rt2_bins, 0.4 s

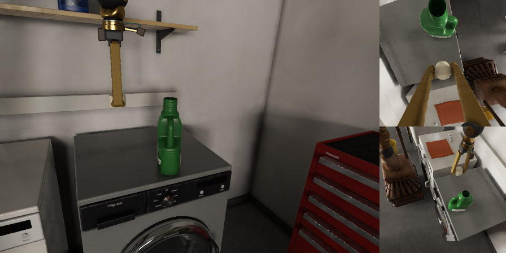R 609 516 284, 0 1 -100, -13 -99 -1, 57. Camera 477 -267 457, 45 83 -33, 89 -46 6

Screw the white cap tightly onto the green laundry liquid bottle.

0 193 114 167 128 128 128 198
